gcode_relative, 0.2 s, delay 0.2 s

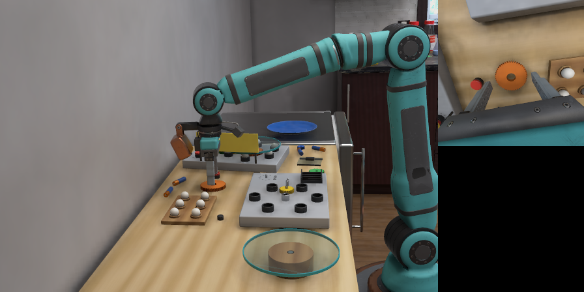R 621 210 898, 1 0 -100, -24 97 0, 84. Camera 142 1534 1392, 31 -91 -28, -95 -31 -6

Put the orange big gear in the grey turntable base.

G91 G1 X0.1 Y0.3 Z-4.6
